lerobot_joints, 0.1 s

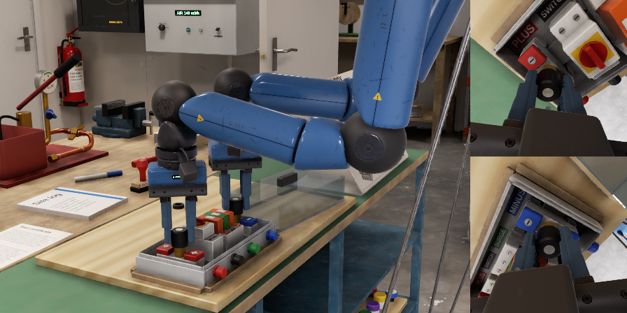R joints -42 18 81 0 -99 91, 424 99 94, 0 0 -100, -75 -66 0, 28. L joints 12 0 105 0 -104 -66, 423 289 95, 0 0 -100, -81 -59 0, 28. Torso joints 774. Base. Camera -200 1155 498, 49 -83 -25, -86 -51 -1
{"right_j1.pos": -42.3, "right_j2.pos": 18.0, "right_j3.pos": 80.9, "right_j4.pos": 0.1, "right_j5.pos": -99.0, "right_j6.pos": 90.9, "right_grip.pos": 30, "left_j1.pos": 11.8, "left_j2.pos": -0.4, "left_j3.pos": 104.6, "left_j4.pos": -0.3, "left_j5.pos": -104.3, "left_j6.pos": -65.6, "left_grip.pos": 30, "t1.pos": 774.4, "forward.pos": 0.0, "left.pos": 0.0, "turn_left.pos": 0.0}

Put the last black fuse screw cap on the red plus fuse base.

{"right_j1.pos": -42.3, "right_j2.pos": 18.0, "right_j3.pos": 80.7, "right_j4.pos": 0.2, "right_j5.pos": -98.8, "right_j6.pos": 120.1, "right_grip.pos": 25, "left_j1.pos": 11.9, "left_j2.pos": -0.3, "left_j3.pos": 104.3, "left_j4.pos": -0.2, "left_j5.pos": -104.2, "left_j6.pos": -94.9, "left_grip.pos": 25, "t1.pos": 774.2, "forward.pos": 0.2, "left.pos": -0.1, "turn_left.pos": 0.0}
